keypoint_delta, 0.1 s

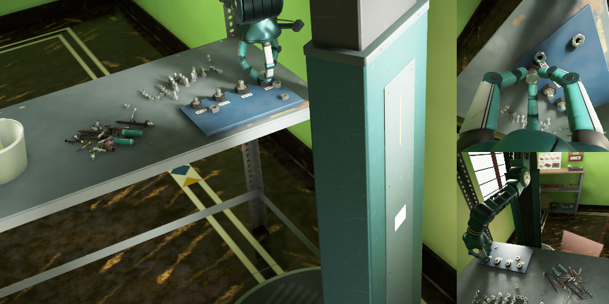R -14 827 1629, 0 100 -1, -67 -1 -74, 23, tips 0 -20 153, 17 10 153, -18 10 153. Base. Camera 1566, -6 54 84, 99 12 0

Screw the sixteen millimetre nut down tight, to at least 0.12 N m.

R500500501496500477503500523t500504498i493496497m506497497 B500500500
